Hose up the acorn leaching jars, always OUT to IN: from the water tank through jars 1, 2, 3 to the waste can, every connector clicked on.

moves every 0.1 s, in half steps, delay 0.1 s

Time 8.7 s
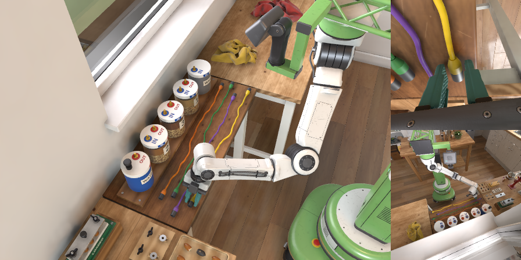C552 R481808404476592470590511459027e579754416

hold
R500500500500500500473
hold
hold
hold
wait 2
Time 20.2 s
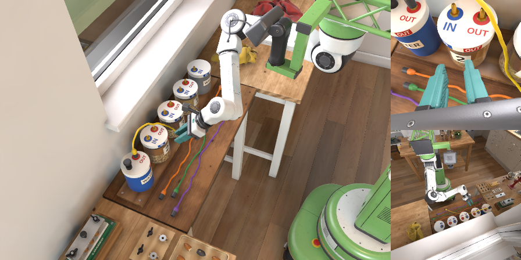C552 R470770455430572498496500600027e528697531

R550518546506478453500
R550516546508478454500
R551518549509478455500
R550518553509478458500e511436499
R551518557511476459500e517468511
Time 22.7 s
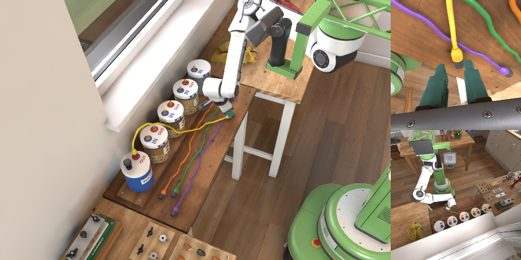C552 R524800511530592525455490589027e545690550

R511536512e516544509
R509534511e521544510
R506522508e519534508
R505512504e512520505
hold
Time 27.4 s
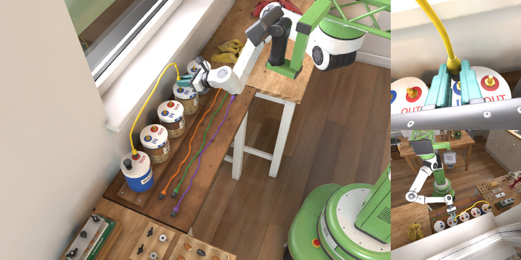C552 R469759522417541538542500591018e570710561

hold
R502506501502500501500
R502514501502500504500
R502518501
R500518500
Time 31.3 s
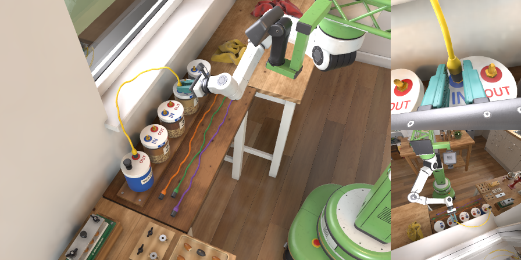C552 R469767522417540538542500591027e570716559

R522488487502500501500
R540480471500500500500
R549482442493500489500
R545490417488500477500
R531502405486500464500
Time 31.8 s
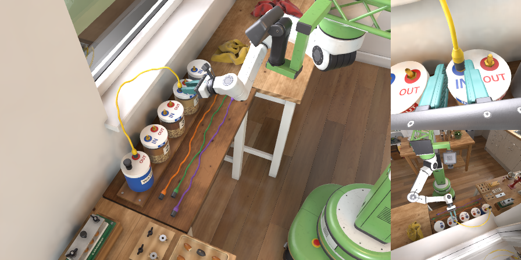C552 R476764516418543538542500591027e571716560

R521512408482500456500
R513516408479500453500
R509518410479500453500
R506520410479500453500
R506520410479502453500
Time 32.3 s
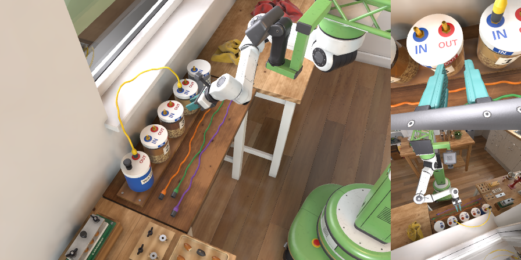C552 R481767492440575528542500591027e555717551

R504520412478510455500
R503518416477518456500
R504516425478528461500
R504516430477534465500
R502516430478538468500
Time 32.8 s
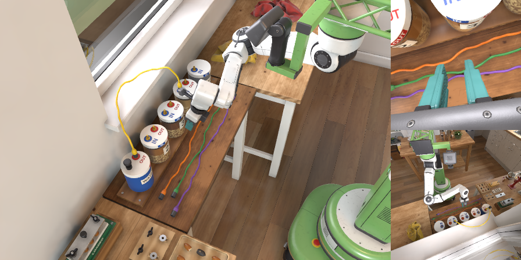C552 R481772469477596514553500585027e538721535

R498514432475538471500e472522447
R498512432474538472500
R498512432471538475500
R494514430471538478500
R492514430470538480500
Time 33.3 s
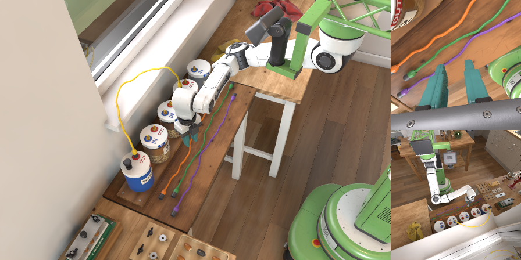C552 R481776451505600494579500562027e532728521

R489514427469540484500
R487516423471544488500
R482520419480546493500
R479522417490550497500e499526455
R478524415497552500500e496522449
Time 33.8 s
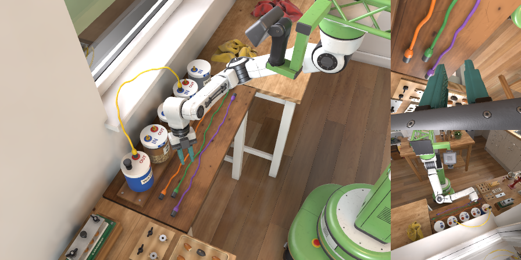C552 R477780431510593466596499527027e532738511

R476528417499552502500e496522444
R475530418500552503500
R475532421500552503500
R476538424500548503500
R478546431500542503500
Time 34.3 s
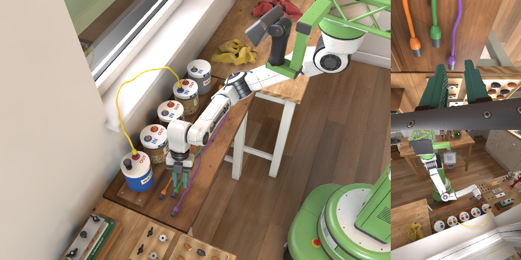C552 R471788409493593463598499480027e531744495

R482544450502528501500
R489538470500514500500
R492522488
R498508496
hold
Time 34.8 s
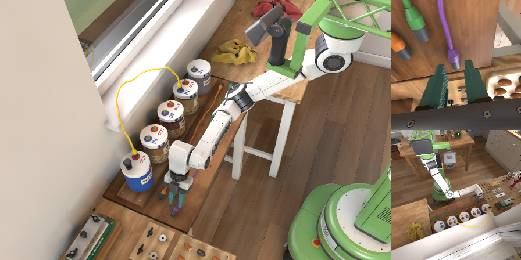C552 R467798398486593466591499459027e531746483

hold
R495510496500498503500
R491524489
R490536487
R492540485
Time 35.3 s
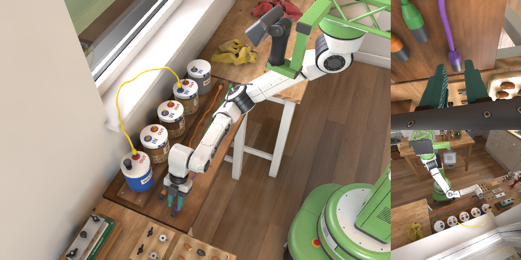C552 R466802396485593466592500460027e531747481

R495534488
R495524490
R498512496
hold
hold
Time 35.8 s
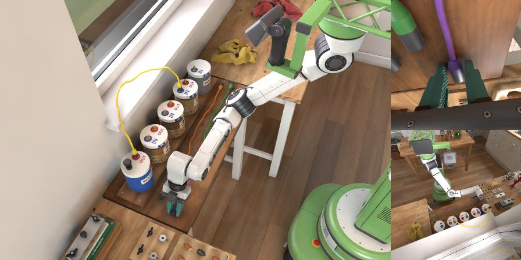C552 R464808394485593466592500460027e531747477

R500498500500500500473
hold
hold
hold
hold
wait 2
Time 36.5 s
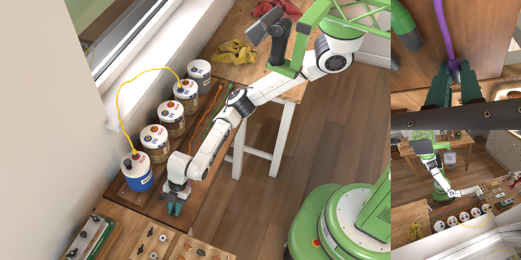C552 R464808394485593466592500460018e531747477

hold
R500476503502498501500e491488511
R501452508504492498500
R499440517511480496500
R499444526519466493500
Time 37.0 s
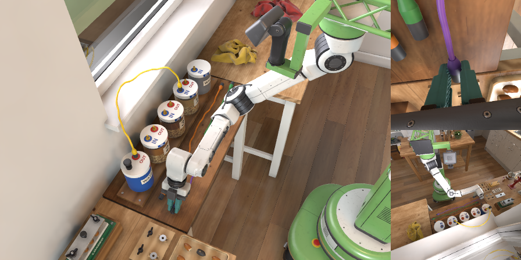C552 R464802395486593467593501464018e530745478

R499452528526458494500
R500462531528456495500
R498468530528454498500
R495468533527454499500
R495468533527454502500
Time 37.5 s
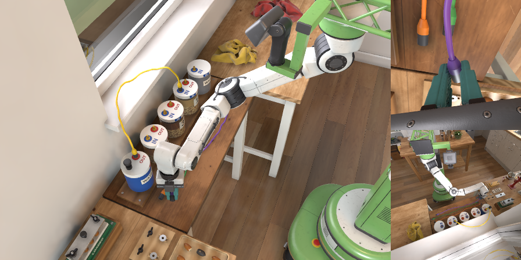C552 R464791403499599487600501502018e521731476

R494470534527454505500
R491472535528454508500e481460497
R489472535526454509500
R487470536526456512500
R486468538527456515500
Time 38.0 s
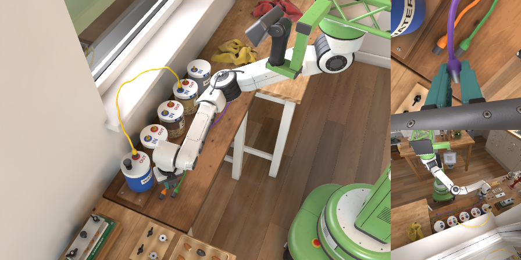C552 R462783412494599511590501544018e516721475

R486466541527458518500
R483466541526458519500
R479464546527460523500
R480462548526464528500
R477458554527470533500e496468551
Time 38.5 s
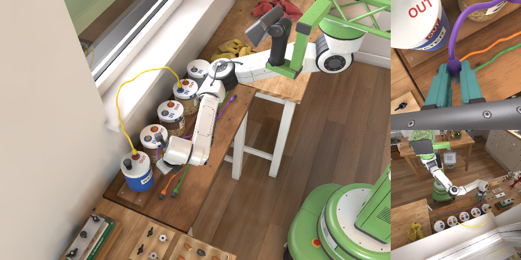C552 R457774423468591528567500575018e514715482

R473456559527474536500
R471454562527480539500
R471452565526484543500
R467452566526486546500
R466456568525488545500
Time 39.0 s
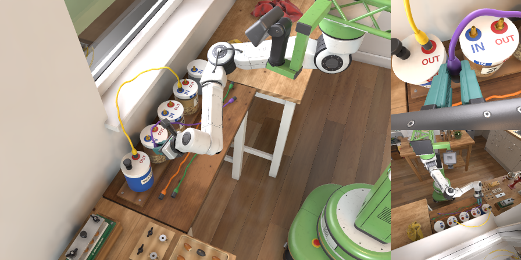C552 R450762439433564538550501587018e514707496

R461464570522488539500e506474542
R457476569517488533500
R459496551509492521500
R467512532
R481512513
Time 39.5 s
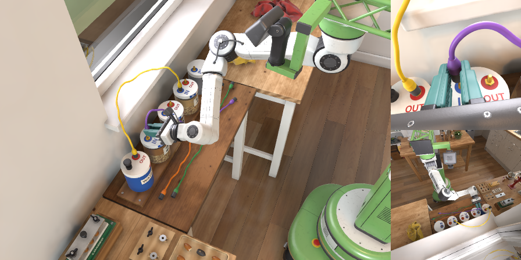C552 R440757456415537538542500591018e516702506

hold
hold
hold
hold
hold
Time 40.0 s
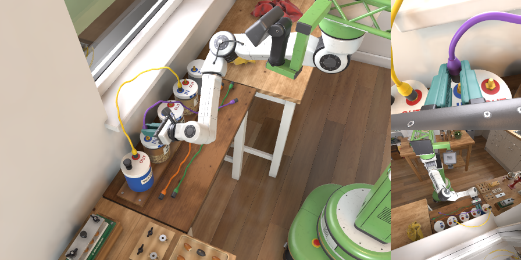C552 R438758457415537538541500591018e516703507

hold
hold
hold
R502508501502500501500
R502518501
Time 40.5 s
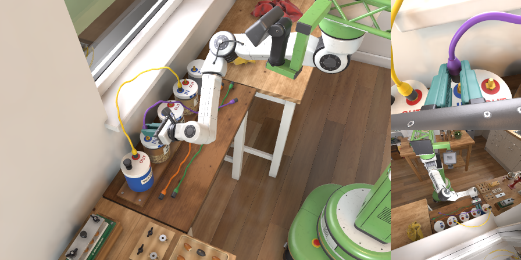C552 R438758457415537538542501591018e516703507

R502522501502500501500
R500520500
R501518498
R501516498
R500516500
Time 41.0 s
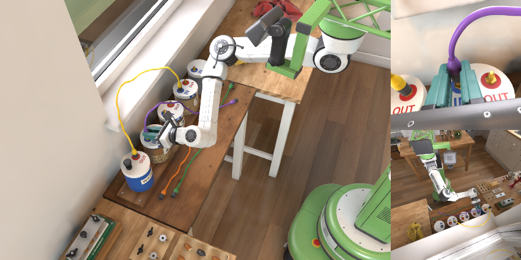C552 R438764457415536539542500591018e516706505

R500518500
R502522501
R502526501
R500526500
R500530500e500506494
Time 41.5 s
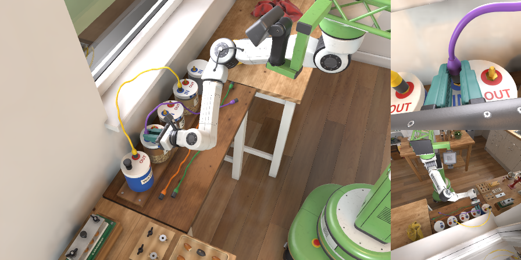C552 R438766457414534539542500591018e517709504

R500532500
R502534501
hold
R500528500
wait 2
R500512500
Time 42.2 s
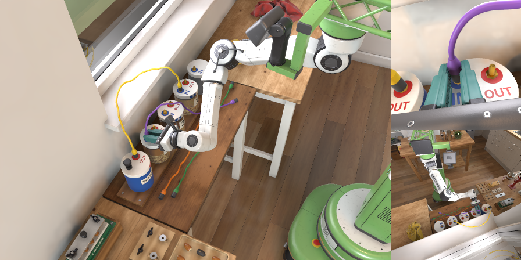C552 R438767457414533539542500591018e516709503

R500498500
R500496500
R500494500
hold
hold
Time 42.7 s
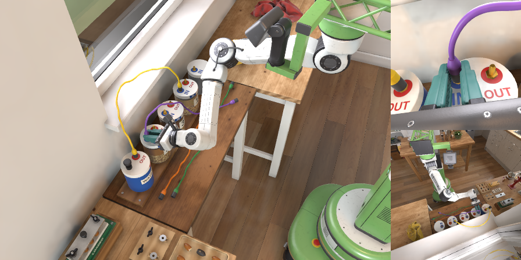C552 R438767457415537539542500591018e516708504

R500498500
hold
hold
hold
R500498500500500500510
R500498500500500500509
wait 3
R503502500
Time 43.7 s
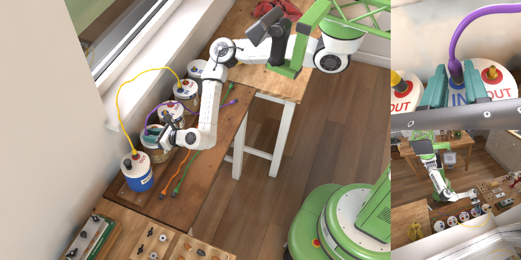C552 R438767457415537539542500591027e516708505

R510498498
R529488491502500501500
R552482489500498497500
R576486497495492488500
R586494510491484477500
